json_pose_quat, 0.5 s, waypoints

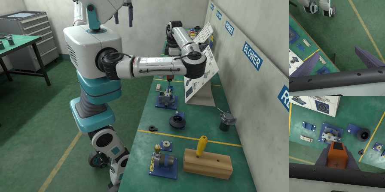R 408 -185 243, 0 0 -100, -55 -83 0, 42. L 380 330 425, 0 0 -100, -31 95 0, 128. Base. Camera -195 -845 713, 44 68 -58, 84 -54 0
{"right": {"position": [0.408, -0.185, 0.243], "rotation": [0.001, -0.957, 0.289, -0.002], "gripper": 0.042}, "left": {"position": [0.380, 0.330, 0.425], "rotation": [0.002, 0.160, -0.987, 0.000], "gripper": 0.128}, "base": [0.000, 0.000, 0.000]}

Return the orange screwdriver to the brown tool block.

{"right": {"position": [0.367, -0.366, 0.266], "rotation": [0.000, -0.946, 0.323, -0.001], "gripper": 0.032}, "left": {"position": [0.379, 0.330, 0.425], "rotation": [0.002, 0.159, -0.987, -0.001]}}
